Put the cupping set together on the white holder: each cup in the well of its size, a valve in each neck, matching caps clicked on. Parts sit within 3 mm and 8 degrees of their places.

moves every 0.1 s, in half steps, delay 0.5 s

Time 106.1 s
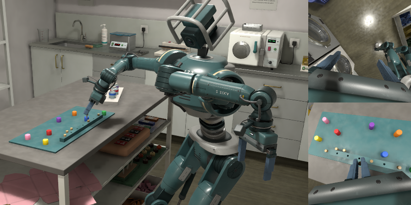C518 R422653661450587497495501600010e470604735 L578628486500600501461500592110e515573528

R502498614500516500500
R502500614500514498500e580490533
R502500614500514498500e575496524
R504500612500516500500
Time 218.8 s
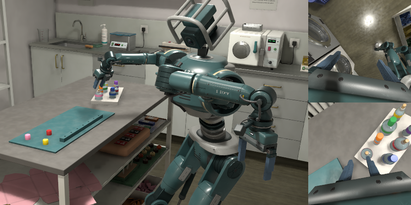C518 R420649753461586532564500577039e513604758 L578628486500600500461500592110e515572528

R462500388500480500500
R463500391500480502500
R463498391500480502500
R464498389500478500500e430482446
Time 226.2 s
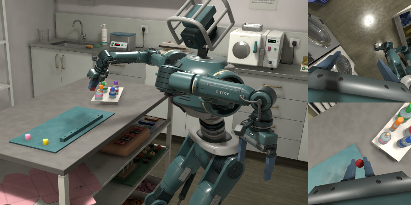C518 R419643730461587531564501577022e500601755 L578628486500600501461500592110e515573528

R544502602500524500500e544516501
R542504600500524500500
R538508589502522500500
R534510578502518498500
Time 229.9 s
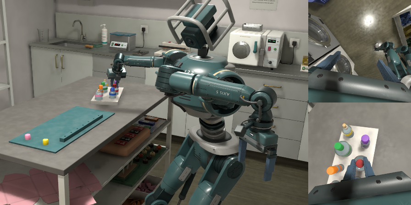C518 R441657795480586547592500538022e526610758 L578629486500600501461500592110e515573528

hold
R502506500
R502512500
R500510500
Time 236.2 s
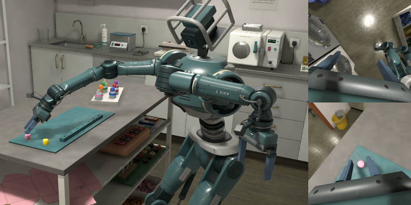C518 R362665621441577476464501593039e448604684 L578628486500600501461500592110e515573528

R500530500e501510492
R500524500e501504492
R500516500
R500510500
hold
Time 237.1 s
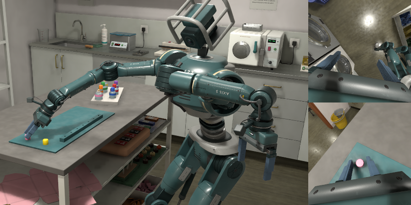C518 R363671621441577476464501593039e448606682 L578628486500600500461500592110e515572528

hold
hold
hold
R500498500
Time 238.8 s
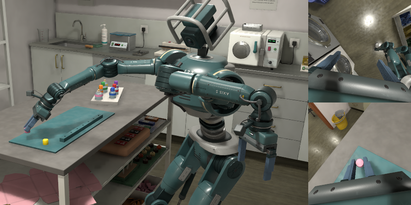C518 R363663621441578476464501593023e448602684 L578628486500600501461500592110e515573528

R535448583500518500500
R541466596500520498500
R542478602500522498500
R544490604500522500500
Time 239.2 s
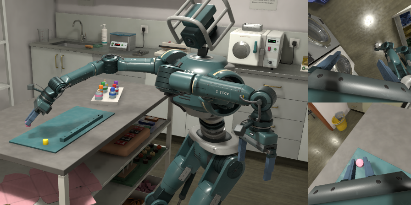C518 R364654624441577478466501594023e448598687 L578628486500600501461500592110e515573528

R546498605500522500500e541494584
R546500605500522498500e546494578
R546502605500522498500
R545504607500524498500
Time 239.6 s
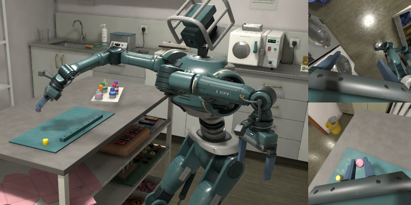C518 R372644642438577486478501598023e452590705 L578628486500600501461500592110e515573528

R545502607500524500500
R548502605502522500500
R548502605502522498500
R546500605500522498500
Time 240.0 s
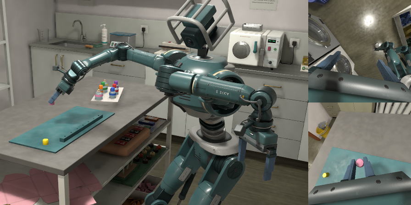C518 R381643664437577496494501600023e460589723 L578628486500600501461500592110e515573528

R546500605500522500500
R548502605500522500500
R548502603500522498500
R548502603500522498500
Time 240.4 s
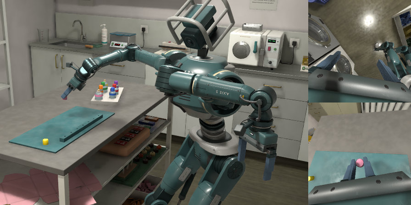C518 R392643686437577507511501599023e473593738 L578628486500600501461500592110e515573528

R548502603500524500500
R548502603500522500500
R548502603500522500500e576530519
R548504603500522500500e569532511
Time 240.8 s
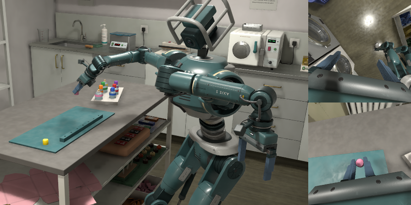C518 R401643709439578516527501596023e488598750 L578628486500600501461500592110e515573528

R547506599500522500500
R544508590502520498500
R538510579502518498500
R530514564500514500500
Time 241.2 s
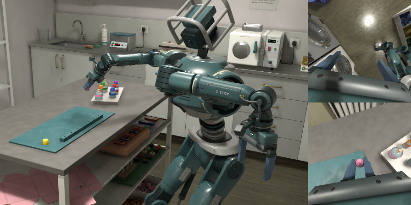C518 R412643731443578526542501591023e504603756 L578628486500600501461500592110e515573528

R524516551500510500500
R517518535500508500500e520510499
R509520520e511512498
R503518509
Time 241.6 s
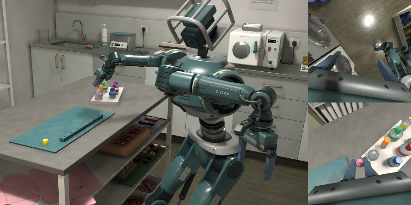C518 R421644751448578535556500583023e519609758 L578628486500600501461500592110e515573528

R500514502
R500508500
R500504498
hold
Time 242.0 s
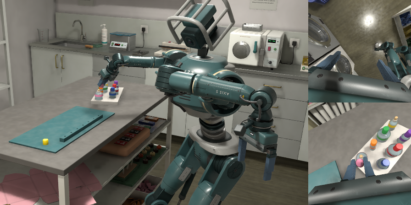C518 R426648761450578538562501579023e525610758 L578628486500600501461500592110e515573528

hold
hold
R484502514
R472504524
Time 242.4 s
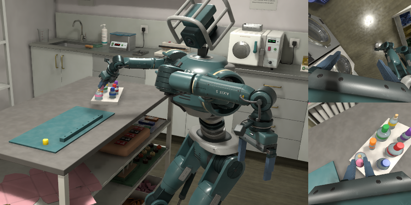C518 R426650762450578538562501579023e526611758 L578628486500600501461500592110e515572528

R472506522
R482508513
R493512507
R498518502
R500520500
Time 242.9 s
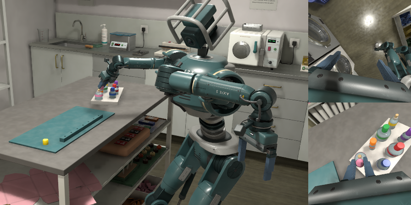C518 R425650763450578538562501579023e525611758 L578628486500600501461500592110e515572528

R500520500
R500522500
R500522500
R502526500500500498500
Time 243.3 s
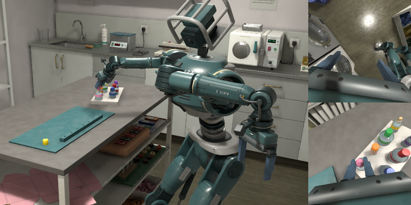C518 R420652766450578538562501579023e521609758 L578628486500600501461500592110e515572528

R502532500e498506500
R502534500
hold
R502522500
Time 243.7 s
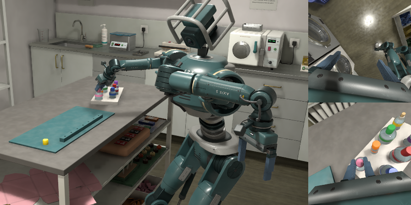C518 R420656766450577539562501579023e521609758 L578628486500600501461500592110e515572528

R502510500
R502500500
R502492500
R500490500
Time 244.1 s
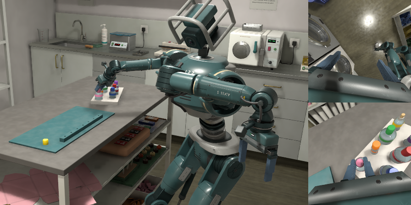C518 R420657766448576540562501579023e521610758 L578629486500600501461499592110e515573528

R500492498
hold
hold
hold
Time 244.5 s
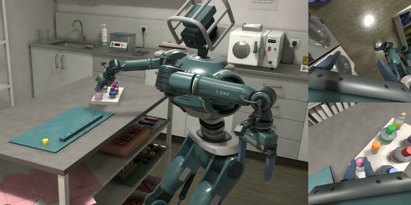C518 R420657766450577539562500579023e521610758 L578628486500600501461500592110e515573528

R500506500
R500512500
hold
hold
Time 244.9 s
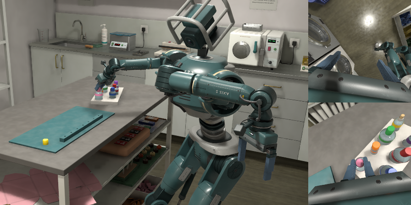C518 R420655766450577539562500579023e521609758 L578628486500600500461500592110e515573528

R502502500500500500516
hold
hold
hold
hold
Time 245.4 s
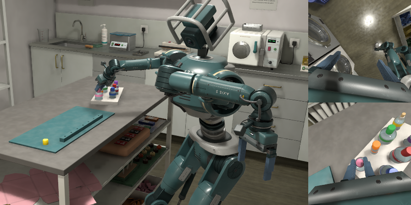C518 R420657766450578539562500579023e521609758 L578628486500600501461500592110e515573528

hold
R498484500
R497468493
R492466462500494500500e490504498
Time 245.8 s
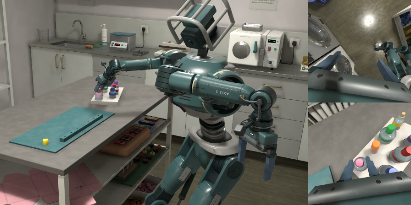C518 R420657766450577539562500579039e521609758 L578628486500600501461500592110e515573528

R483474430498488500500
R475484405500484500500
R473492392500482498500
R474496388500482498500
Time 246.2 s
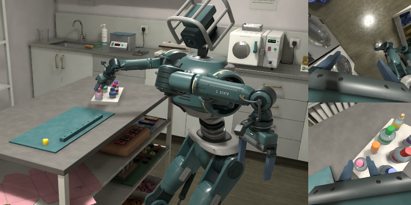C518 R420655766450577539562500579039e521609758 L578628486500600501461500592110e515573528

R474498388498482498500
R472498386498482500500
R472500386500482500500
R474500388500480500500
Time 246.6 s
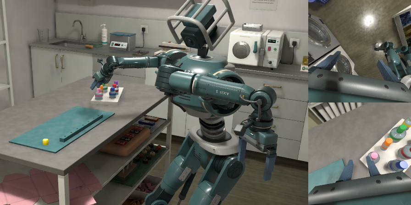C518 R417650750447578534554500584039e517608758 L578628486500600500461500592110e515573528

R474500388500480498500
R474498386498480498500
R474500386498482500500
R474500388498482500500e425472449
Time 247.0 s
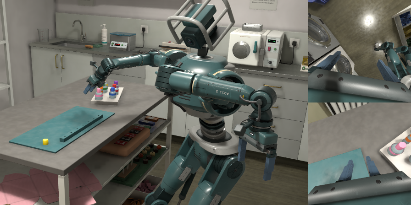C518 R411649726444578526543500590039e504603756 L578628486500600500461500592110e515573528

R474500388500480500500e425470441
R474498386500480500500e429472438
R474498386500482498500e432478432
R474498386498482498500e437478427
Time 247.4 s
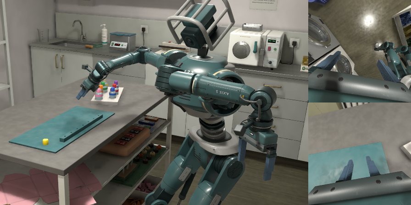C518 R406649702442579518529500596039e488598750 L578628486500600500461500592110e515573528

R476500387498480500500
R476500387498480500500
R476500387500480500500
R476500387500482500500
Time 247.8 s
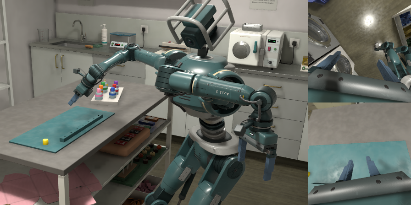C518 R400650678440580510516500599039e472592738 L578628486500600501461500592110e515573528

R476502389500482500500e464496413
R475506391498482498500e471498416
R477512395498482498500e475506415
R481520406500484500500e482510422
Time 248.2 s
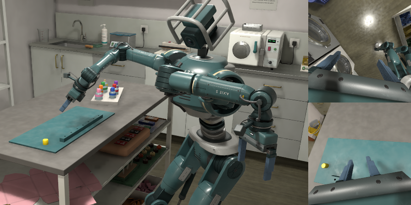C518 R395650653440580501502500600039e459589721 L578628486500600500461500592110e515573528

R485526419500486500500e487520431
R488532437500488500500e491524444
R489538454498492500500e495526459
R492542472498494502500e497520471
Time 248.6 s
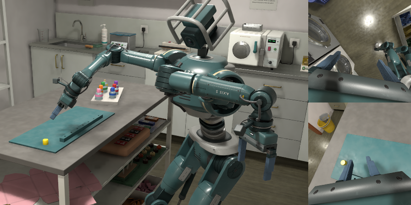C518 R390651629442581493489500599039e451588703 L578628486500600500461500592110e515573528

R496540485e499518484
R499528494e499514492
R500516500e499510496
R500510500e500508500
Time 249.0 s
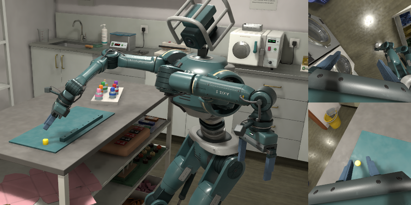C518 R387657613443581488479500598039e448592687 L578628486500600501461500592110e515573528

hold
hold
hold
hold
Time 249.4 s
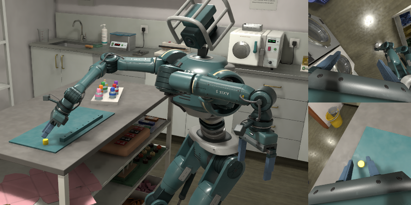C518 R386664610443581486478501597039e448596683 L578628486500600500461500592110e515573528

R500512502
R502524502
R502530500
R500526500
R500516500
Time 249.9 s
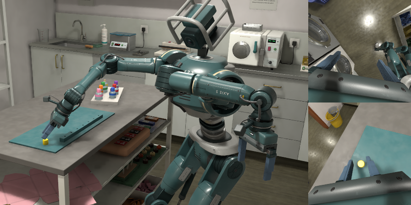C518 R386665610443581486477501597039e448597682 L578628486500600501461500592110e515573528

R500508500
R500504500
hold
hold
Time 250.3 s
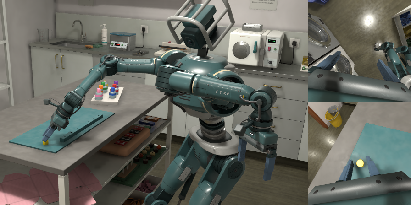C518 R386669610443581486478501597039e448599682 L578628486500600501461500592110e515573528

R500500500502500500461
hold
hold
hold
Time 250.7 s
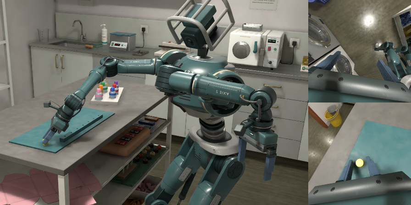C518 R386671610443581486478501597039e448600682 L578628486500600501461500592110e515573528

hold
hold
R500494500
R500482500
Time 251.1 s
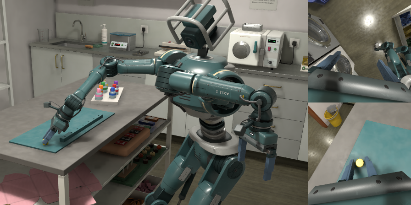C518 R386671610443581486477500597026e448600681 L578628486500600501461500592110e515573528

R500468500
R500458500
R500462500
R500480500
hold
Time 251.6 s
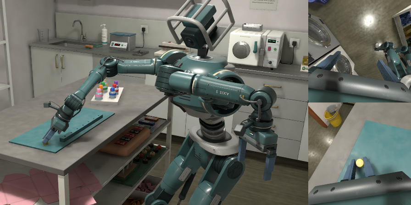C518 R386671610443581487478500597023e448600681 L578628486500600501461500592110e515573528

R500500500
hold
R500492500
R499474504
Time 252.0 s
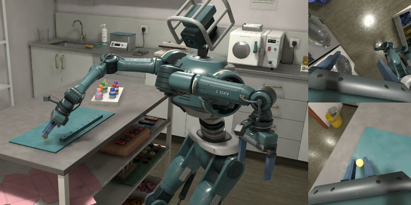C518 R386664610443581487477500597023e448596683 L578628486500600501461500592110e515573528

R504452515498502500500
R507434534498506498500e504460535
R511430558500510498500
R515440583500514500500
R518460602500516500500
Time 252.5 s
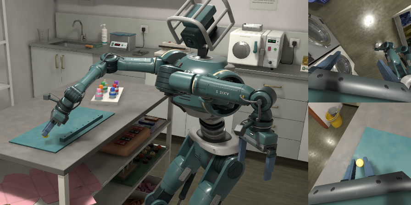C518 R386662610443581487477500597023e448596683 L578628486500600501461500592110e515573528

R518474612500518500500
R520486615502518500500
R522494615502520498500e535496583
R521500617500520498500e541498582
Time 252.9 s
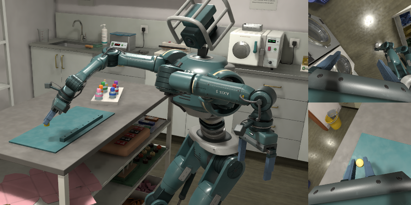C518 R387650617442581488481501598023e449588691 L578628486500600501461500592110e515572528

R521502617500520500500
R521502617500518500500
R521500617500518500500
R521500617500518500500
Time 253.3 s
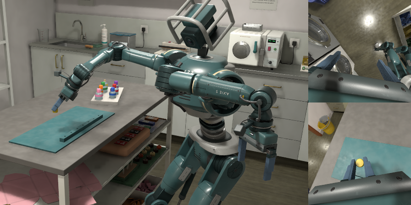C518 R391643640441581496494501600023e454586710 L578628486500600501461500592110e515573528

R522500615502520498500
R522502615502520498500
R522502615500518500500
R521502617500518500500
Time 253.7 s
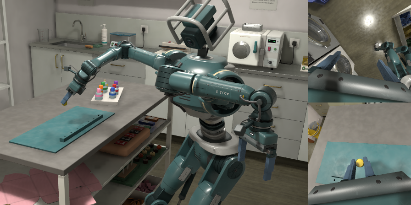C518 R396643665441581504508501600023e464587728 L578628486500600501461500592110e515573528

R524500615500520500500
R524500615500520500500
R522500615502518500500
R522502615502518498500e563530523
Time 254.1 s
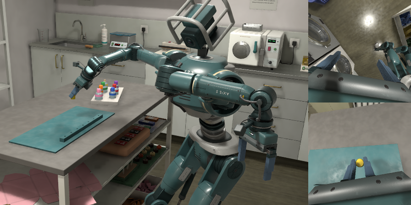C518 R401643690443581512522500598023e478593743 L578628486500600501461500592110e515573528

R524502615500520498500e556530517
R524502615500520500500e553530513
R524502615500518500500
R524500613500518500500
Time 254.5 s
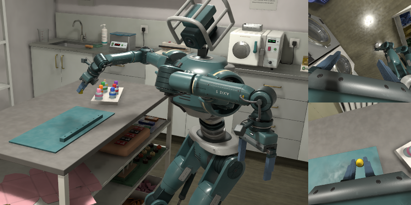C518 R405643715444581520535501594023e493599752 L578628486500600501461500592110e515573528

R524500613500520500500
R524500613502520500500
R524500615502518500500e524514502
R524500613500518500500e516514501
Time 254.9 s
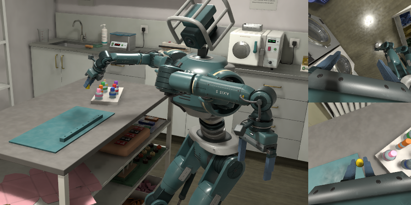C518 R410643740448581528548500588023e506606756 L578628486500600501461500592110e515573528

R524500613500520500500e510508500
R524500613502520500500e502500500
R524504611502518500500e498500500
R523506605500516500500
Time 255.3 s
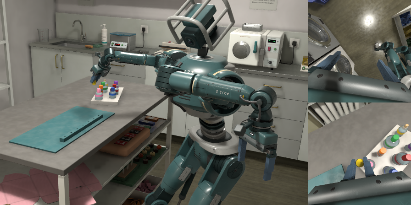C518 R415643764452581535559501581023e514609757 L578628486500600501461500592110e515573528

R519508596500516500500
R515512580502514500500
R514514563502512500500
R509516546502508500500
